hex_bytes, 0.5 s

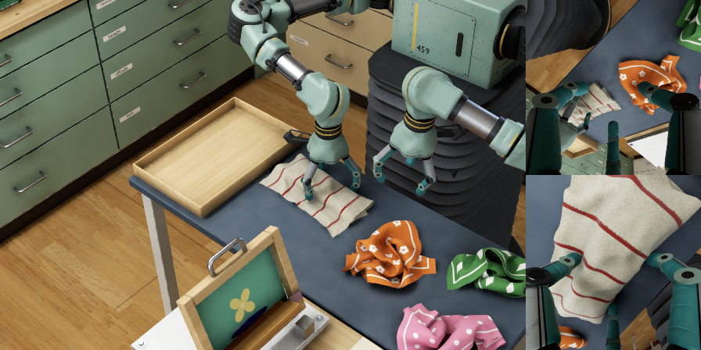R 87 1306 1439, 0 100 0, 74 0 67, 102, tips 0 -59 147, 51 30 146, -51 29 146. L 239 1175 1310, -10 99 10, 60 14 -79, 79, tips 0 48 147, 41 -24 147, -41 -24 146. Base. Camera 1324, -3 66 75, 100 5 0

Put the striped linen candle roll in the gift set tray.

8087F18018008008008968008BD7F372177D7F38E277C7F38008008008008008006FA800800800800800800800800800800800800
